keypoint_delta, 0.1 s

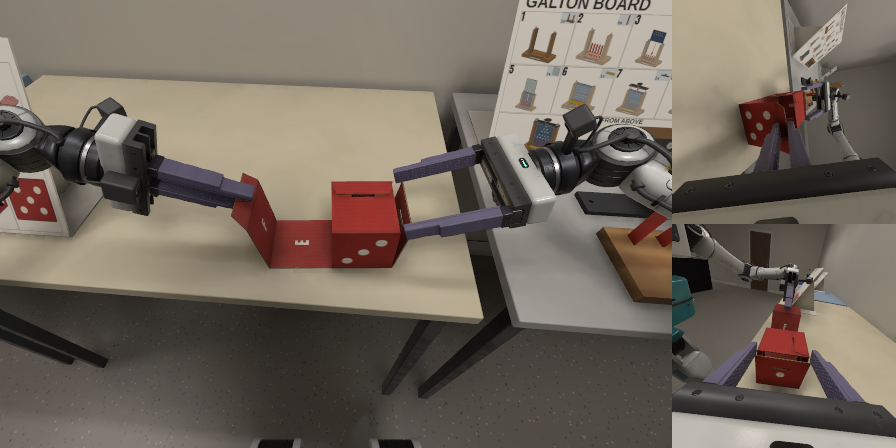R 104 326 302, -95 31 -1, -1 -1 100, 99. L -133 318 300, 92 39 1, 39 -92 0, 14. Base. Head 0 52. Camera 434, 0 78 62, 100 0 0

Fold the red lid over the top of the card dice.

R500501500499499506499500494 L491493501492525498490515498 B500500500 E500500
